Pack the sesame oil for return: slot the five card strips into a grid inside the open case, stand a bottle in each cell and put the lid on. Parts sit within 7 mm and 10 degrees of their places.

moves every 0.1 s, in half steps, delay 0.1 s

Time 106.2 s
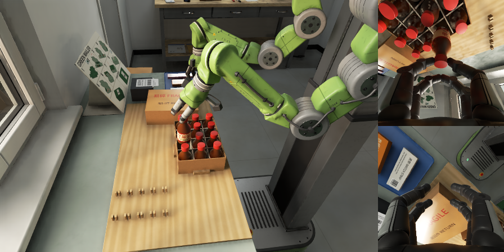C540 R514640498500600499574500432039t519472647i518527647m482527646r482473647e586594476 L496617404459588523451500413019t518517646i518482646m482495641r482505641e588601379

hold
hold
hold
hold
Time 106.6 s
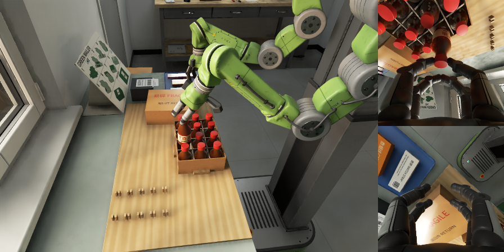C540 R514640498500600500574500432039t519472647i518527647m482527646r482473647e586594476 L496618404459588523452500412019t518517646i518482646m482495641r482505641e588601379

R502498499
hold
hold
L503512497
L501530496
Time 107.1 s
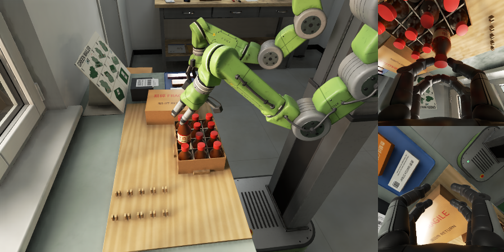C540 R514640498500600500574500432039t519472647i518527647m482527646r482473647e586594476 L496618404459588523452500412019t518517646i518482646m482495641r482505641e588601379

L501552496
L502564499
L502560499
L502546501
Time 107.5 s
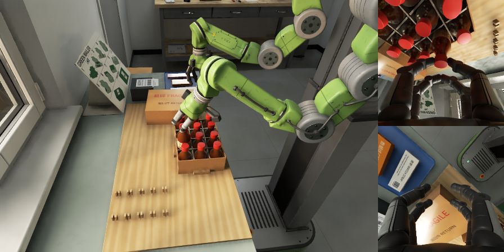C540 R514640498500600500574500432039t519472647i518527647m482527646r482473647e586594476 L496629403459588523452500412019t518517646i518482646m482495641r482505641e592603378

L502532501
L504524499
hold
L502502499
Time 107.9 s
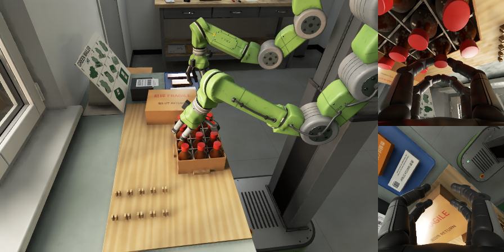C540 R514640498500600500574500432039t519472647i518527647m482527646r482473647e586594476 L496637403459588523452500412019t518517646i518482646m482495641r482505641e595604378

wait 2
L502502499t500479491i500531485m500518490r500482490
Lt500493497i500512496m500506497r500493497
Lt500501500i500499500m500499500r500501500
L502500501t500501500i500499500
Lt500501500i500499500m500499500r500501500
L502494499t500502500i500498500m500499500r500502500
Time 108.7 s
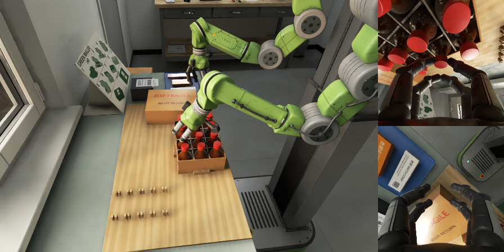C540 R514640498500600500574500432039t519472647i518527647m482527646r482473647e586594476 L496637403459588523452500412024t518520646i518480647m482493642r482507642e595604378

L502480499498502499500t500505500i500495500m500492501r500508501
L502464501496508501500t500508500i500492500m500485503r500514503
L493454509491526504500t500505500i500495500m500485504r500515504
L484452518484544504500m500488503r500512503
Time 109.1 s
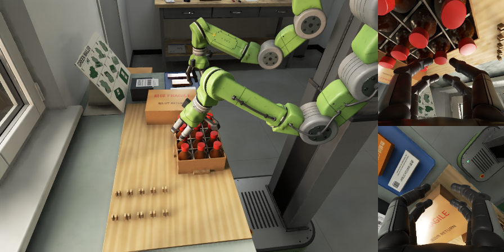C540 R514640498500600500574500432039t519472647i518527647m482527646r482473647e586594476 L496633403459588523449499414033t518525646i518475647m482486643r482514643e594604378

L468470532480554505500m500493502r500507502
L455494547477556506500m500496501r500504501
L446512557477558506500
L441518562477558506500
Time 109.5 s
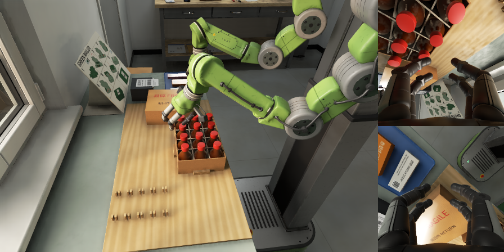C540 R514640498500600500574500432039t519472647i518527647m482527646r482473647e586594476 L490628410465590524422486438038t518527646i518473647m482475646r482526646e582601381

L440520564477558506500m500499500
L440520564477558508500
L442522565479558509500
L442520565479556509500
